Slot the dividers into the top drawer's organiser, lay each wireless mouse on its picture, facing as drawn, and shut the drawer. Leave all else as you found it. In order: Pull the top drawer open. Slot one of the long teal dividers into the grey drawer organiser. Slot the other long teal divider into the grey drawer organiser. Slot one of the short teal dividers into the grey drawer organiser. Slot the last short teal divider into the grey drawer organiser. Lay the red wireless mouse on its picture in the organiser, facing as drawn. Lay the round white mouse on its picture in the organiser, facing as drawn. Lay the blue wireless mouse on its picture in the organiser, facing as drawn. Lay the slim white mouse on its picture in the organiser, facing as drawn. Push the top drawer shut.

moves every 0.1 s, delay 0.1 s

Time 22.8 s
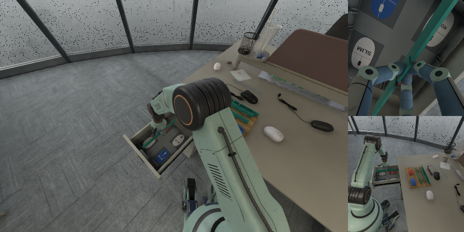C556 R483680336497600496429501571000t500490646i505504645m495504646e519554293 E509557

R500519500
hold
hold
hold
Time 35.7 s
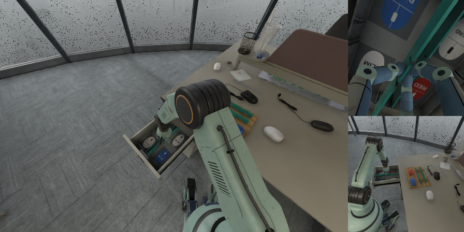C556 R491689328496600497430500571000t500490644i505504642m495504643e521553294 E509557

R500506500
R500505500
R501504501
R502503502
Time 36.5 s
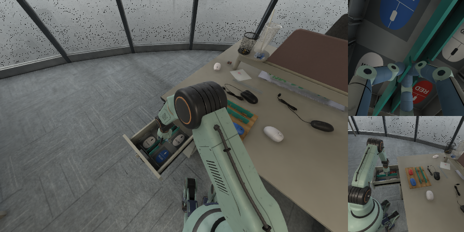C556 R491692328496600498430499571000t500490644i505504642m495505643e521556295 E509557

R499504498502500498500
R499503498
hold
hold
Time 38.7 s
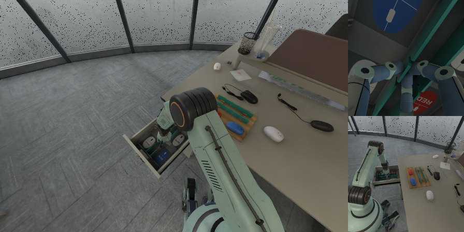C556 R491701328499600500430499571008t500486644i509507643m492507643e518562297 E509557

Rt500498502i504501502m496501502
Rt500497502i506502502m494502502
R499499501t500496502i506502503m494502503
R499494501m495502502
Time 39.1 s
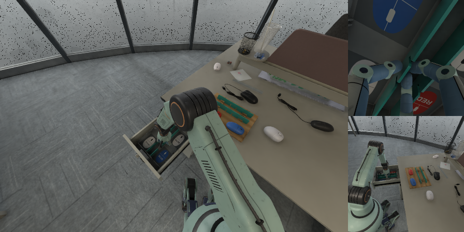C556 R491701328499600500430499571014t500484646i513508645m488508645e518562297 E509557

R500486500t500498501i503501502
R500471500
R500452500
R500440500
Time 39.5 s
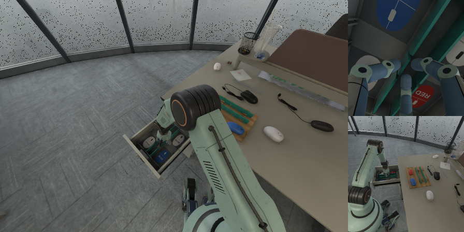C557 R491691328499600500430499571021t500481647i516509647m484509646e521552292 E509557

R500437500
R500436500
R501435500
R504439501499500500500
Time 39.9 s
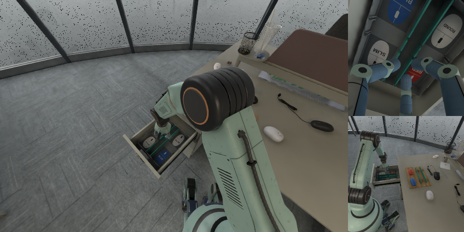C556 R491664328499600501430499571021t500481647i516509647m484509646e527534282 E509557

R508445503
R515452505499502500500
R523460507499506500500
R531468510500512500500
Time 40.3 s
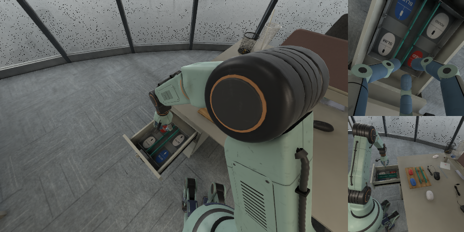C556 R496641329498600500432499573021t500481647i516509647m484509646e536523273 E509557

R538477512500519499500
R546485513499524499500
R553493515499526499500
R558497517500526499500
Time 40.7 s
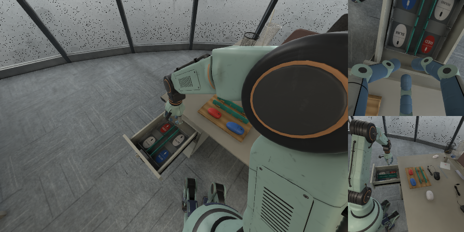C556 R517631335499600500461500592021t500481647i516509647m484509646e545519270 E509557

R560499518500526499500
R560500518500526499500
R560501518500525499500
R561501518500525499500
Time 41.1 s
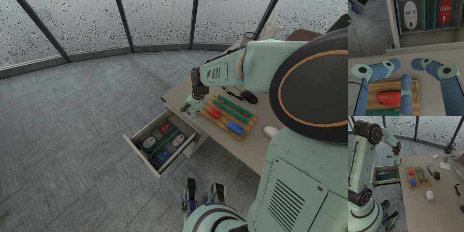C556 R543631342499600500499500600021t500481647i516509647m484509646e554520272 E509557

R561500518500525499500
R561500518500526499500
R561500518500526499500
R557501517500526499500
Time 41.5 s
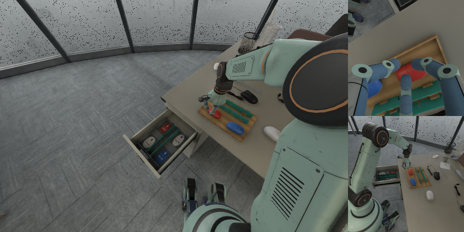C556 R567631349499600500533500595021t500481647i516509647m484509646e563523277 E509557

R552501515500526499500
R549504514500523499500
R548510514500518499500
R538511512500512499500
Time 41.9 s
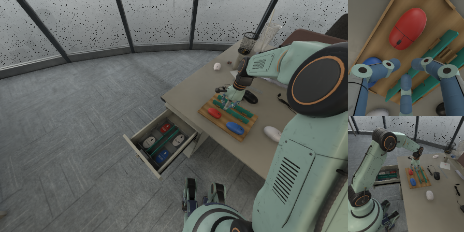C556 R589632355499600500564501577021t500481647i516509647m484509646e572530283 E509557

R519506506
hold
hold
hold
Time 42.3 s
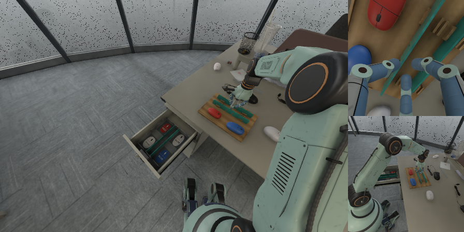C556 R597634357500600500569500572021t500481647i516509647m484509646e574532284 E509557

R500500500500501500500
R500502500t500501500i499499500
R500510501t500504498i494497497m505497498
R501518502t500501500i499500500m500499500
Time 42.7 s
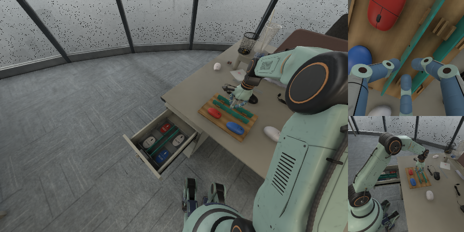C556 R597636358500600500570500571019t500483646i515508646m485509646e574533285 E509557

R501518502t500503499i496498498m504498498
R500514501t500505498i493496497m507496497
R500513500t500499501i501501501m499501501
R500511499t500498501
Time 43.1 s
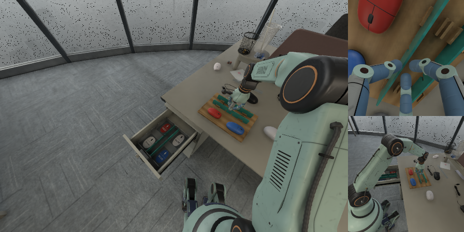C556 R597642358500600500570500571009t500487645i510506644m489506644e575536288 E509557

R500507500
R500503500m498501501
hold
hold
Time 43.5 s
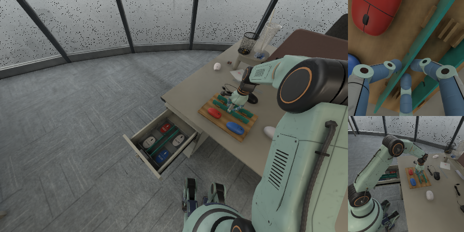C556 R597645358500600500570500572017t500484646i514508647m485508647e575537288 E509557

hold
hold
hold
hold
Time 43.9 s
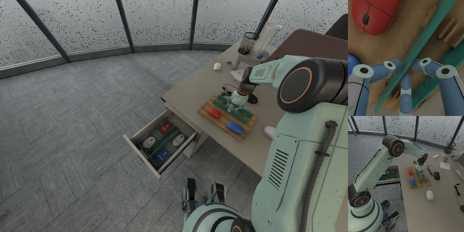C556 R597645358500600500570500572017t500484646i514508647m485508647e575537288 E509557

hold
hold
hold
hold
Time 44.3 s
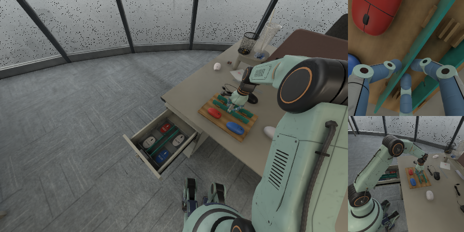C556 R597645358500600500570500572017t500484646i514508647m485508647e575537288 E509557

hold
hold
hold
hold
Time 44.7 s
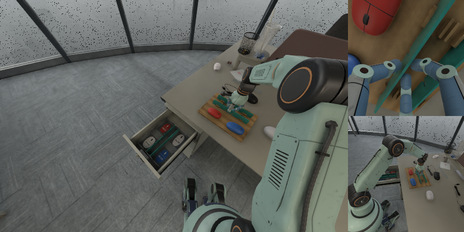C556 R597645358500600500570500572017t500484646i514508647m485508647e575537288 E509557

hold
Ri499499500m501500500
Rt500504500i496497500m504498500
hold
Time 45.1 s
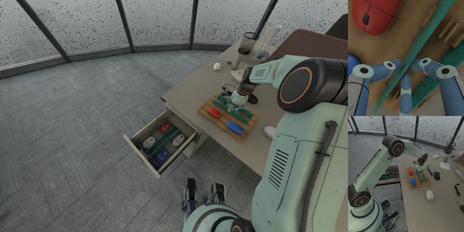C556 R597645358500600500570500572017t500484646i514508647m486508647e575537288 E509557

Rt500504500i495497500m504497500
Rt500504500i495497500m504497500
Rt500504500i495497500m504497500
Rt500499500i500500499m505497500
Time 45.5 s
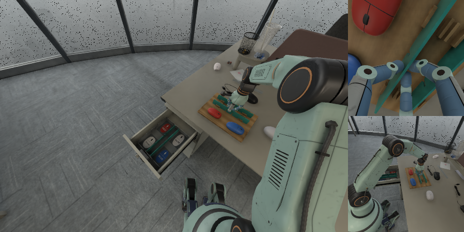C556 R597645358500600500570500571007t500488647i509505647m490506647e575537288 E509557

R500500500m506497500
Rt500503499i496497498m503498498
Rt500514494i483490491m514491490
Rt500523487i473484480m524486479
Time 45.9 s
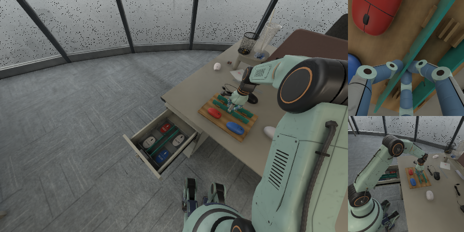C556 R597645358500600500570500572004t500487647i508505646m493504647e575537288 E509557

Rt500527483i469482473m530482472
Rt500526483i470482473m529483473
R500495500
R500489500
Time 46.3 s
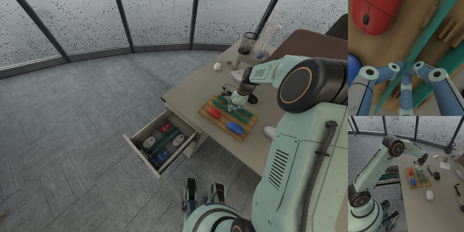C556 R597644358500600500570500572000t500490646i505504646m495504646e575536288 E509557

R500481500
R500475500
R497470500
R493468499
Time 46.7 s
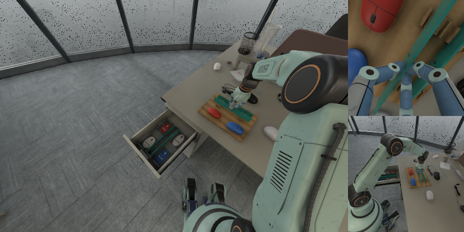C556 R597636358500600500570500571000t500490646i505504646m495504646e574532284 E509557

R478475496
R458489491501500501500
R444498487
R442501486
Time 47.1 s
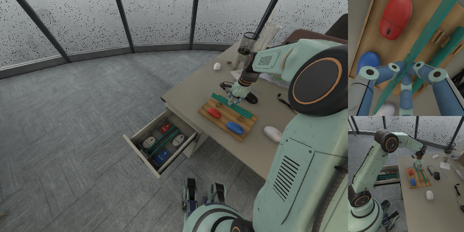C556 R584628355499600501570500571000t500490646i505504646m495504646e567525279 E509557

R441502487
R441502487
R441502486500501501500
R441502486
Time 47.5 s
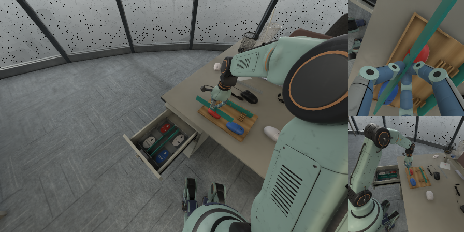C556 R558629350500600501570499571000t500490646i505504646m495504646e558521275 E509557

R441502487
R441502487501500502500
R442502487
R442502486
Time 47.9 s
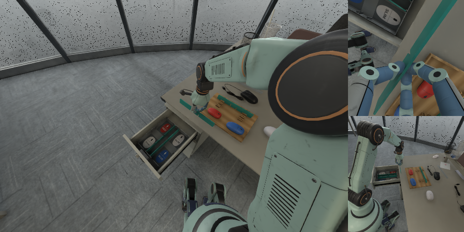C556 R530630344498600503571500571000t500490646i505504646m495504646e550520272 E509557

R442503487
R447505488
R452509489500500501500
R459514491501500501500
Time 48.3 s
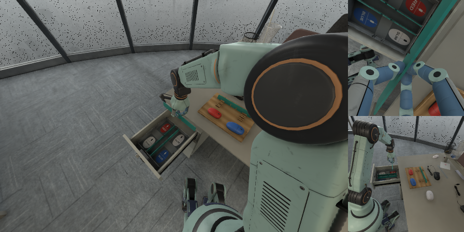C556 R508632339498600503571500571000t500490646i505504646m495504646e541522273 E509557

R464522492
R469533493
R478544495500500501500
R489553498
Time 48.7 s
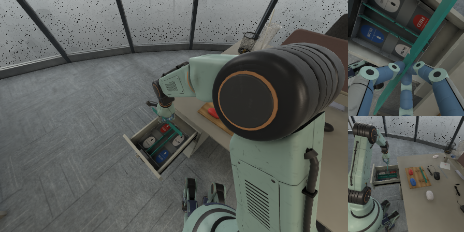C556 R493644336497600503571499571000t500490646i505504646m495504646e532529279 E509557

R497556499
R500557499
R501552499
R501544500
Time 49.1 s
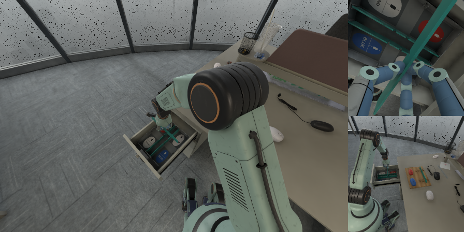C556 R492668336497600503571500571000t500490646i505504646m495504646e526542288 E509557

R501540500
R500537500
R500528499
R500511500
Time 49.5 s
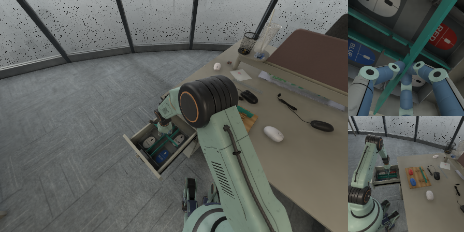C557 R492686336497600503571500571000t500490646i505504646m495504646e523552294 E509557

hold
R500500500
R500500500
R500500500500500501500
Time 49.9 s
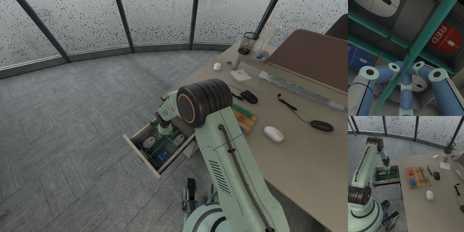C556 R492686336497600503571500571000t500490646i505504646m495504646e523553294 E509557

R501501500500500502500
R501503501
R501505501
R500506500
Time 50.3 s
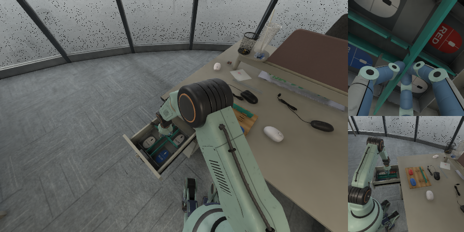C556 R492688336495600504571501571000t500490646i505504646m495504646e523553295 E509557

R500506499
R500505499
R501504500
R502504499
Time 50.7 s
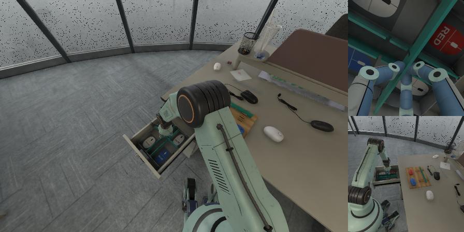C556 R492690336495600503571501571000t500490646i505504646m495504646e523555295 E509557

R502503498
R501503498499500500500
R500503500
R500504501498500499500
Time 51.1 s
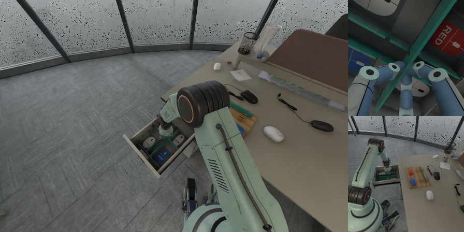C556 R492691335495600503571502571000t500490646i505504646m495504646e523556296 E509557

R499505501498500498500
R499504501499500498500
hold
hold
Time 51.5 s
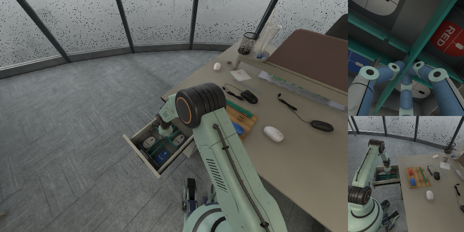C556 R492693336497600501571502571000t500490646i505504646m495504646e522558297 E509557

R500500500
R499504500499500500500
R499508501499500499500
R500509501
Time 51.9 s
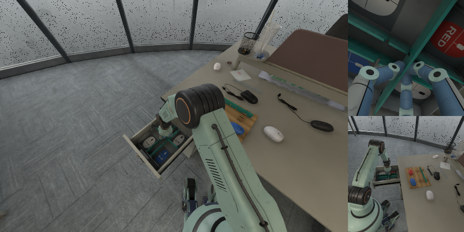C556 R492695336498600500571502571000t500490646i505504646m495504646e521560297 E509557

R500508500
R500506500
R500505500
hold
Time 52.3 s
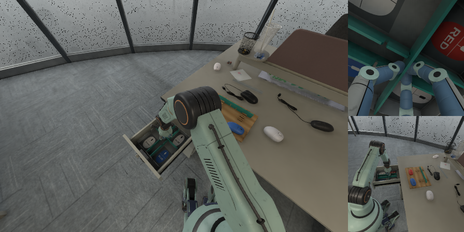C556 R492697336498600500571502571000t500490646i505504646m495504646e521562298 E509557

R500501500
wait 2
R500499500t500520488i477486481m523486481
Rt500507497i491495495m508495495
R500499501t500499500i501500500m499500500
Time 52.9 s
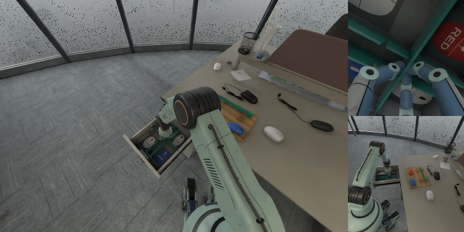C556 R492697336498600500571502571000t500490646i505504646m494504646e521562298 E509557

R500498501t500497500i503501500m498501500
R501498501t500496499i504502499m496502499
R501497500t500491499i509505500m492504500
R500492500t500491499i509504500m492504500
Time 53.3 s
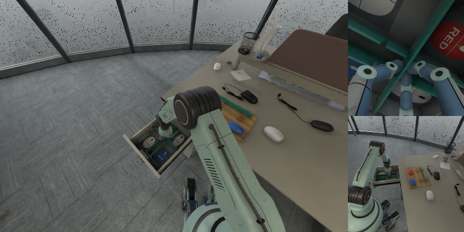C556 R492697336498600500571502571007t500485646i508506646m491506646e521562298 E509557

R499488499t500497500i507503501
R496491495
R492497492
R494505494
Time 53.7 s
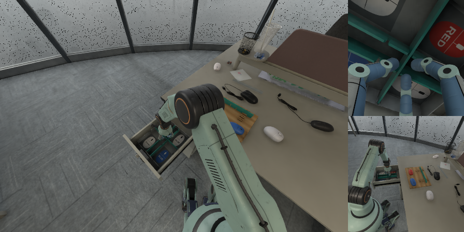C556 R490693334498600500571502571021t500480646i516509646m484509646e520559296 E509557

R497508497
R500497500
R500481501
R501462501
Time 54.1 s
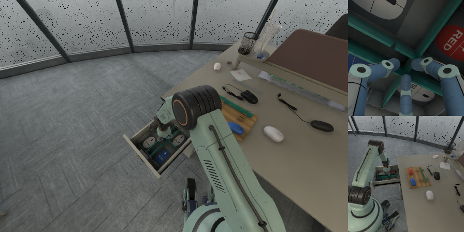C556 R490691334498600500571501571021t500481646i516509646m484509646e520557295 E509557

R501447502
R502440502i501500500
R503439502
R503440503
